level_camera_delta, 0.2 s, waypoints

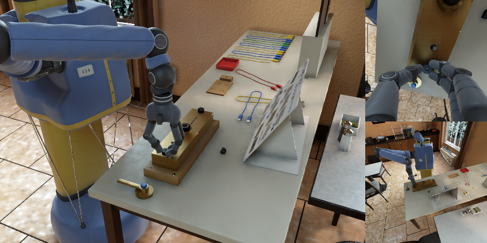R -69 707 987, -1 100 0, 98 1 -21, 13, tips 0 -19 176, 15 16 177, -15 17 178. Base. Camera 816, -1 52 85, 100 1 0

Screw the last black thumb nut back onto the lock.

R500500501499544500487t500507497i500496498m500496498 B500500500
